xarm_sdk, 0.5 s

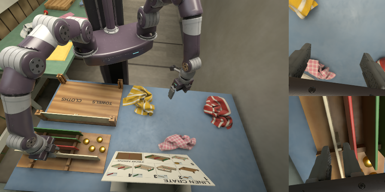R 435 -511 911, -1 0 -100, -85 52 1, 25. L 454 196 1022, 0 0 -100, 0 100 0, 94. Base. Camera 739 -214 1644, -47 30 -83, 46 89 6
right.set_servo_cartesian([435.0, -510.9, 911.0, 179.7, -0.1, -121.3])
right.set_gripper_position(225)
left.set_servo_cartesian([453.7, 195.5, 1022.3, 179.9, -0.1, -180.0])
left.set_gripper_position(850)
base.move(0.0, 0.0, 0.0)

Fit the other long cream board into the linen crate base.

right.set_servo_cartesian([435.6, -510.5, 879.3, 179.7, -0.1, -121.3])
left.set_servo_cartesian([453.8, 195.5, 1022.3, 179.9, -0.1, -180.0])
base.move(0.0, -0.1, 0.0)
